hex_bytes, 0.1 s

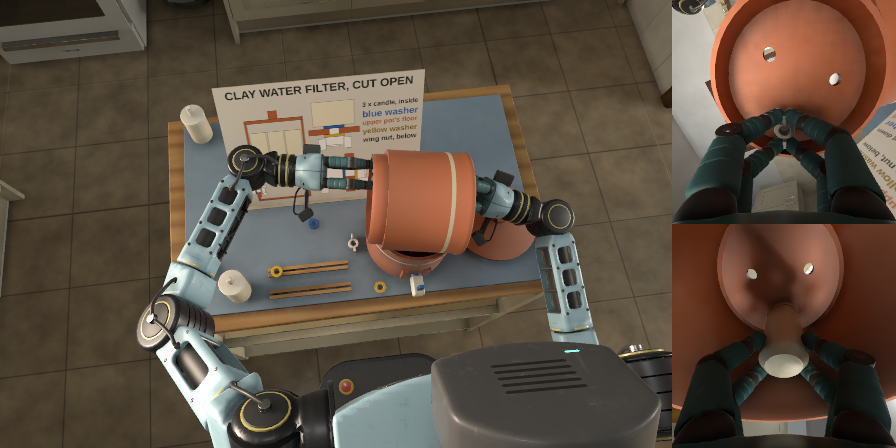R 187 844 368, -94 -21 26, 2 -80 -59, 34, tips 19 -25 131, 19 25 130, -19 24 130, -19 -24 131. L 58 836 377, 100 2 -5, 0 93 38, 0, tips 19 7 130, 19 -7 130, -19 -6 131, -19 8 130. Base. Camera 1941, 0 95 32, 100 0 0

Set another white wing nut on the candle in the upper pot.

800800800800800800D4D800800800800800800800800800800800800802800806800800800FFF800800800800800800800800800800800800800800800
